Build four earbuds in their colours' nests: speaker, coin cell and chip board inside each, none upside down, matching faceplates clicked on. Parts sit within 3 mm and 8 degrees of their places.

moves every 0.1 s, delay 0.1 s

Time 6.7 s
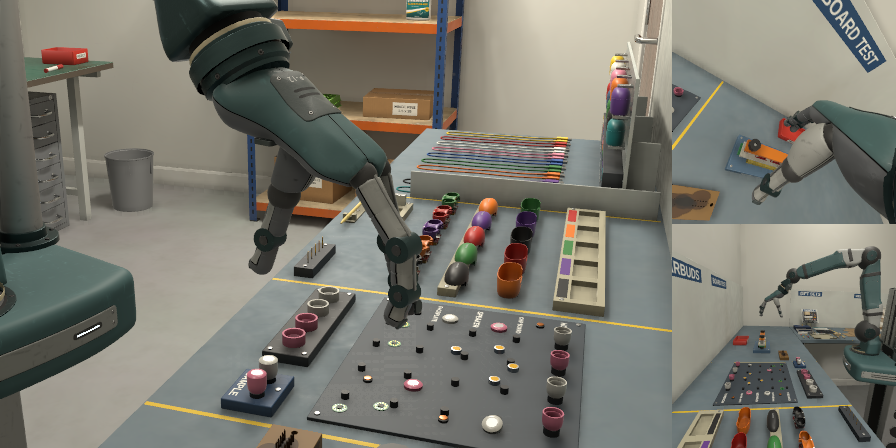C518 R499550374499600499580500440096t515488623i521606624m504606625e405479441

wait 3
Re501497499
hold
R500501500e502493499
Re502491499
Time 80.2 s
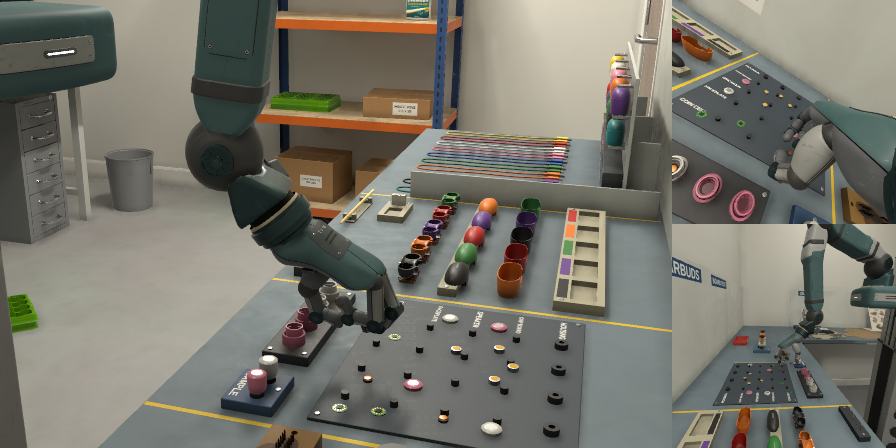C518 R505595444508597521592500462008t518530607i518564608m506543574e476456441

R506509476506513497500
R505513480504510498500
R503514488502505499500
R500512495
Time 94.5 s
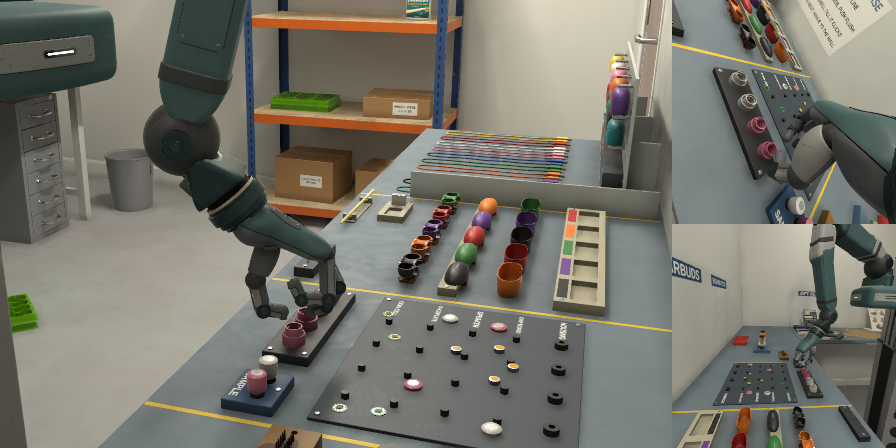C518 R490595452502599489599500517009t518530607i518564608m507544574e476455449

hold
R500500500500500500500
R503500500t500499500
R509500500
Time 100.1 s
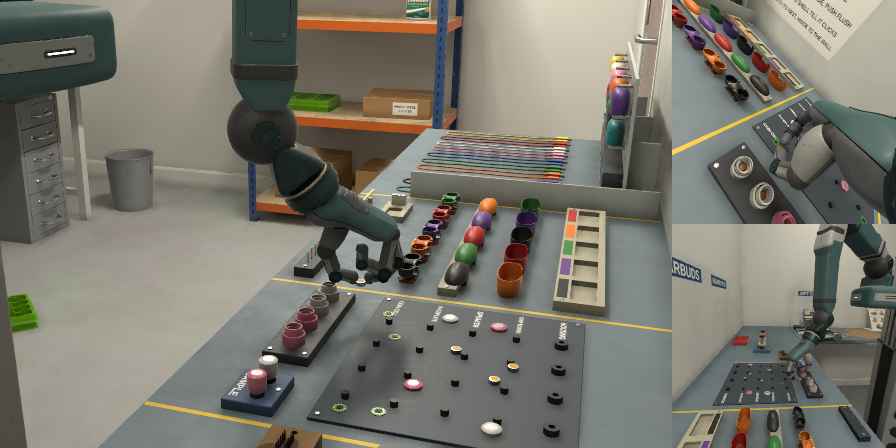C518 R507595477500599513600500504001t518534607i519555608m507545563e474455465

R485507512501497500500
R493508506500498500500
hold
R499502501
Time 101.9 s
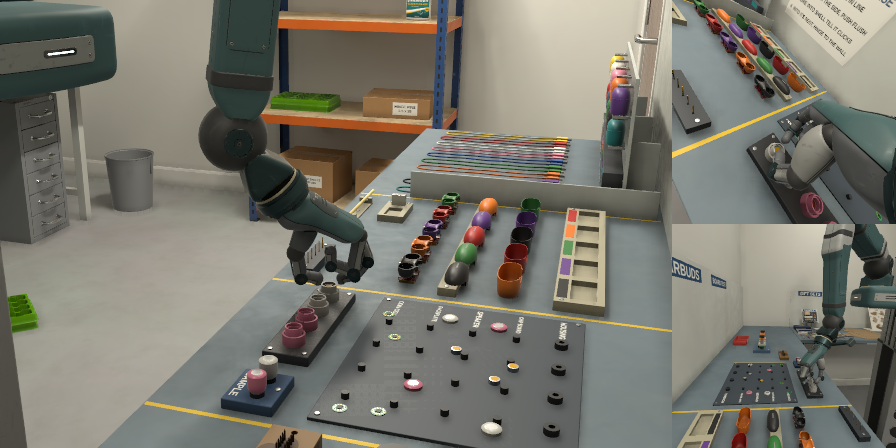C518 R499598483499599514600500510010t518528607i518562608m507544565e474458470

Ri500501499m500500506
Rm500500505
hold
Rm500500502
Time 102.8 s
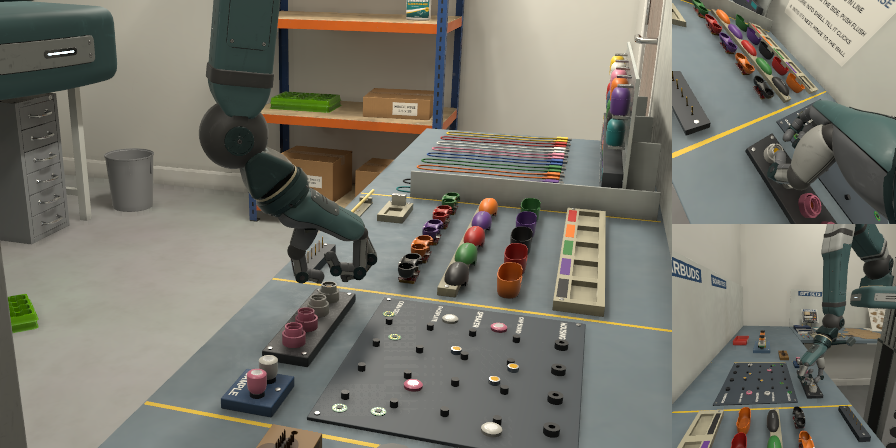C518 R500596483499599514600500509009t517530607i518564607m507544574e474457470

R522494481497501500500
R531497474493498500500
R535499469489494499500
R537499467487491498500
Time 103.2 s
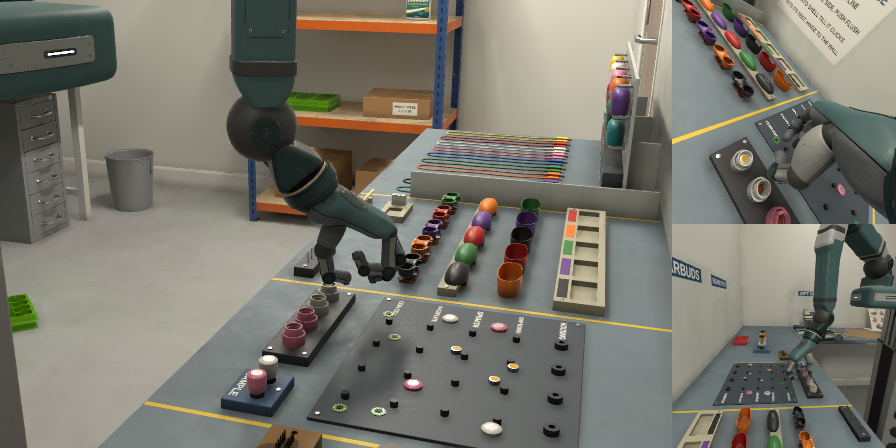C518 R510594474499600506599500510009t517530607i518564607m507544574e474454464

R536499468487490497500
R536499468487490497500
R536501467488491497500
R532506470490494498500
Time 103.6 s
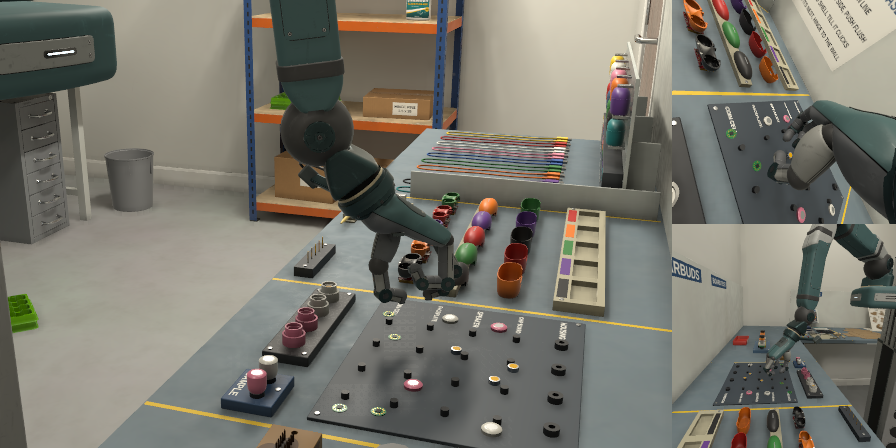C518 R525594460503599488597500524009t517530607i518564607m507544574e476456455

R525511476494497498500
R515514486
R507513493499500499500
R502508498
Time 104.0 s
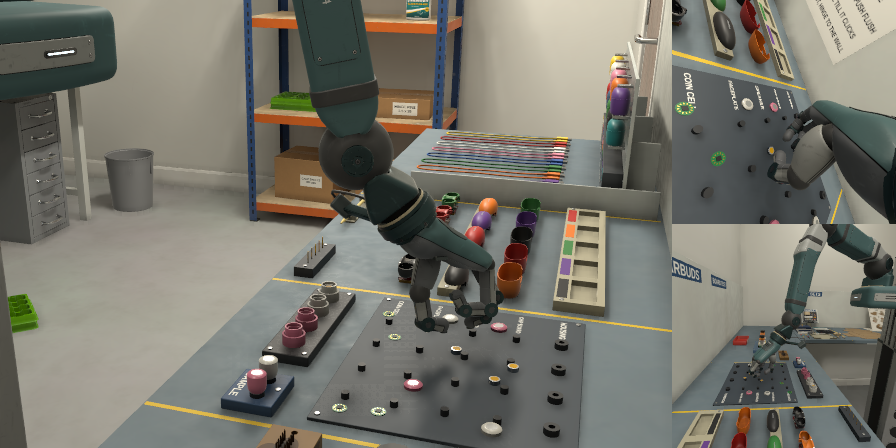C518 R535599452505598480596500528009t517530607i518564607m507544574e478462450

hold
hold
hold
R500505500
R499510500
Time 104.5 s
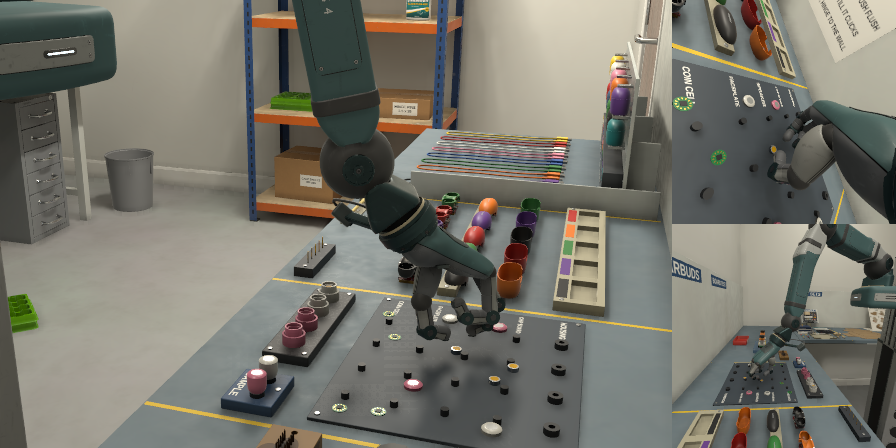C518 R535600451506598480596500529009t517530607i518564607m507544574e479464449

R499510500
R500507500
R500503500
R500501500
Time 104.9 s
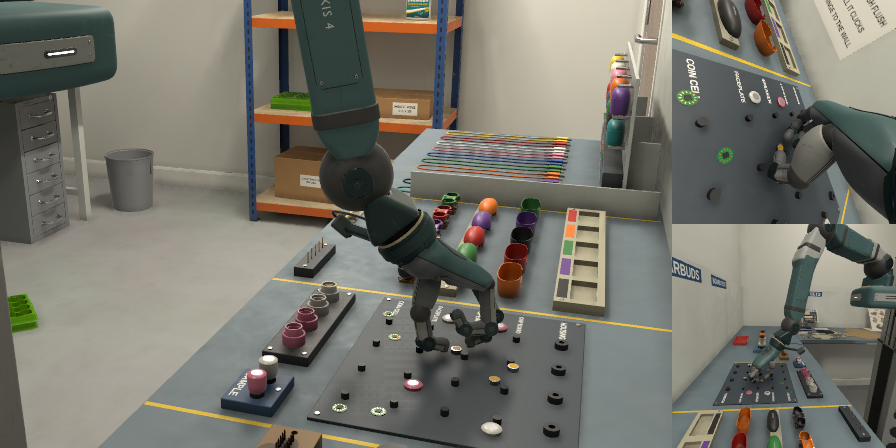C518 R535604451506598480596500529009t517530607i518564607m507544574e480467449

Rt500505499i500495500
hold
Rt500504500
Rt500502500i500495500
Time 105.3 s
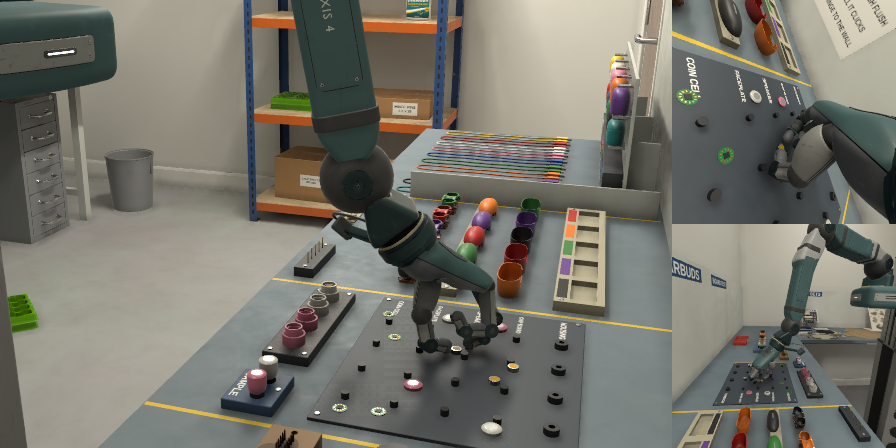C518 R535604451506598480596500529004t517533606i518560608m507544574e480468449

hold
Rt500502500i500495500
Rt500499500i500499500
Rt501501498i501498498m500500499
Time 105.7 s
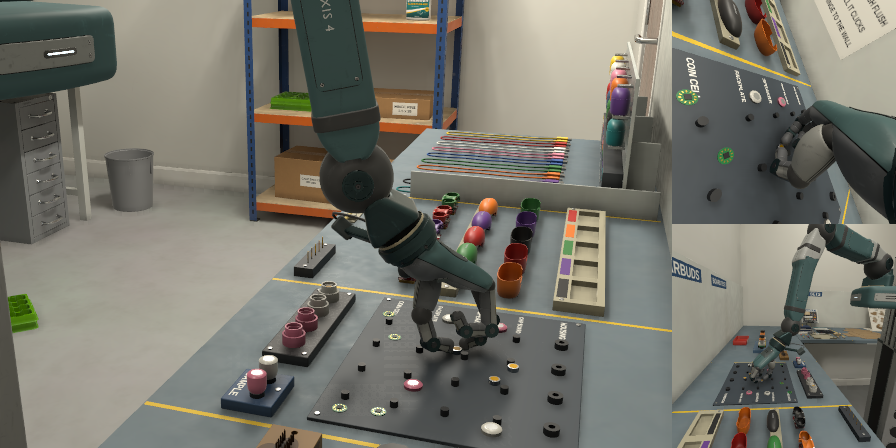C518 R535604451506598480596500529001t517534607i518557608m507544574e480468449

Rt501504497i501496497m500500497
Rt501503498i501497498
Rt500505498i500495498m500500497
Rt500506498m500500497
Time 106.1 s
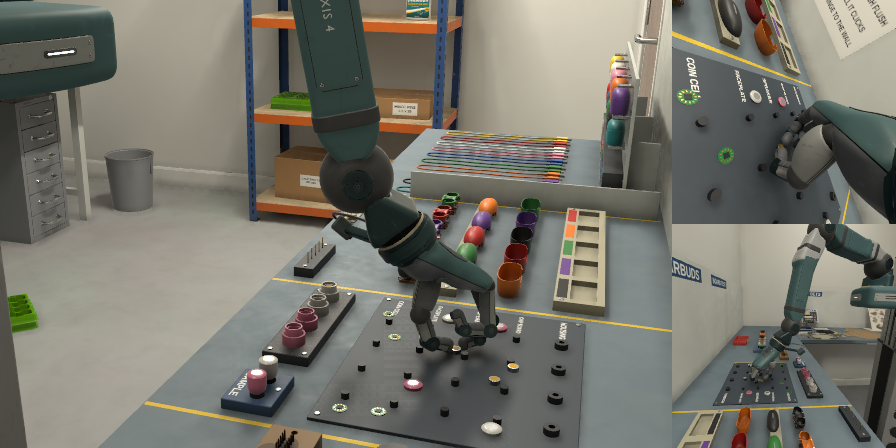C518 R535604451506598480596500529001t518534606i519556607m507544571e480468449

Ri501494498m500500497
Ri501494497m500500497
hold
R500500500t501506497m500500497
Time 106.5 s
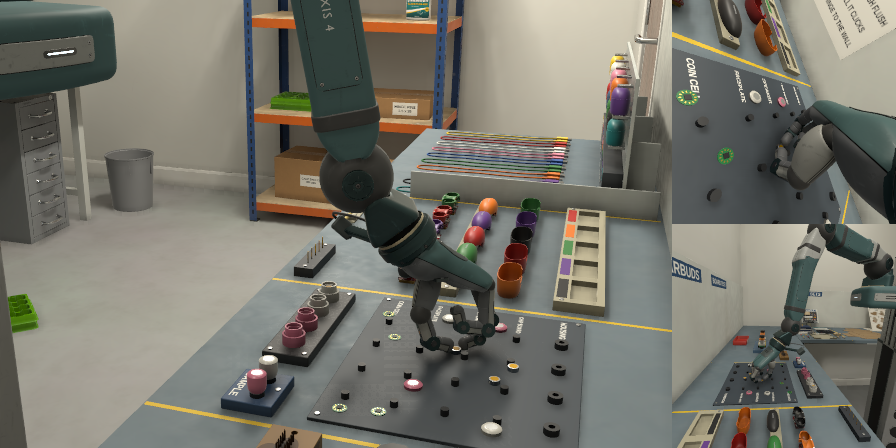C518 R535604451506598480596500529001t517534607i519556608m507544567e480468449

R500494500
R499487501m500500497
R493479503500499500500
R485476508500498500500
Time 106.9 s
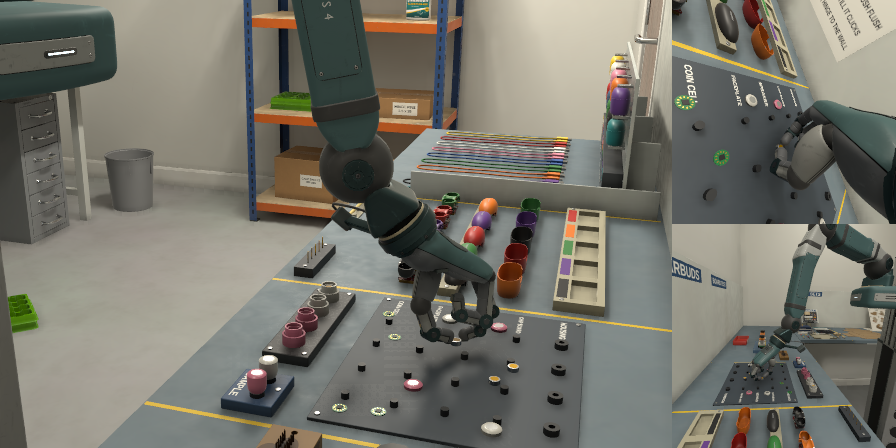C518 R534601452506598480596500529001t518534607i519556608m507544564e479465450

R472482516500496500500m500501499
R459491522500495500500
R453498526500493500500
R452500527500493501500
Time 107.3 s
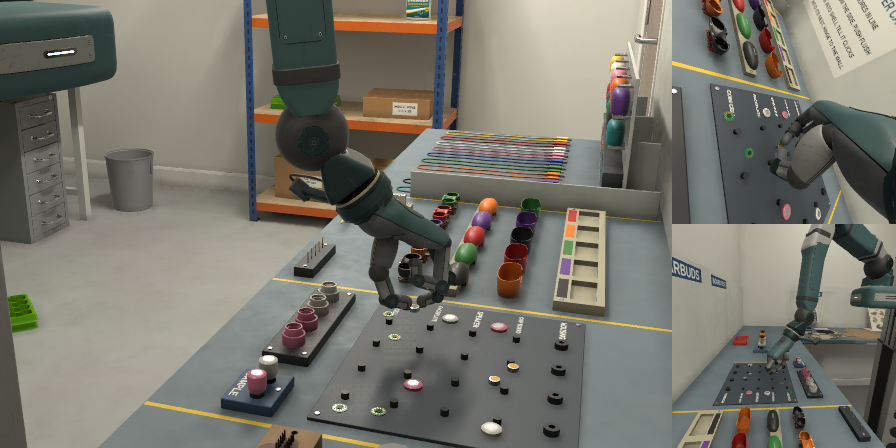C518 R518594460508598480593499536001t518534607i519556608m507545563e476455455

R453501527500492501500
R456501525500492500500
R464503521500493500500
R474505516500495501500
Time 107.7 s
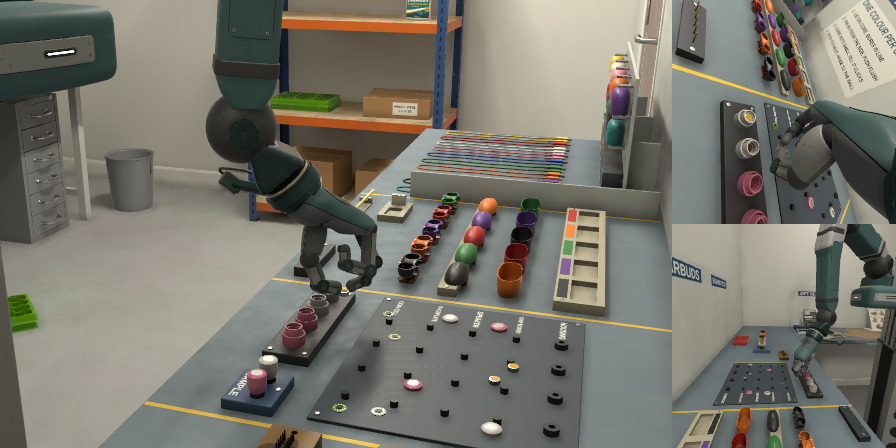C518 R502595470510598481589500545001t518534607i519556608m507545563e474454462

R485507510500497501500
R493508505
R498505502
hold
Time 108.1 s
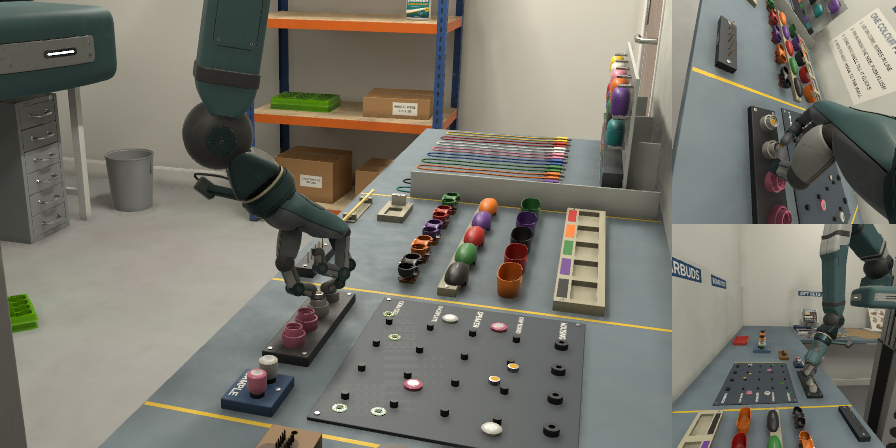C518 R496597473510598482587500549001t518534607i519556608m507545563e474457467

R500500500500500500500
hold
R500500500t500505498i501496498
Rt500502499i500499499
Rt500499500i500501500
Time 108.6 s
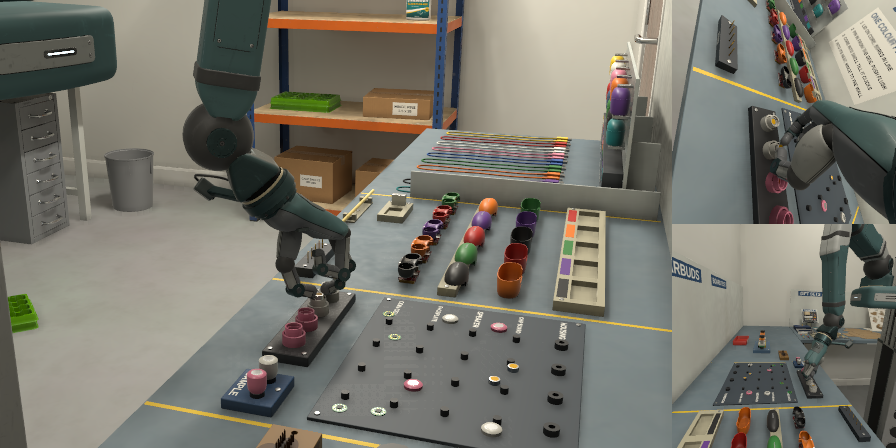C518 R496598473510598482587500549001t518534607i519556608m507545563e475457467

Rt500496501i499503500
Rt500494501i499506500
Rt500496500i499507500m500499505
Rm500499506
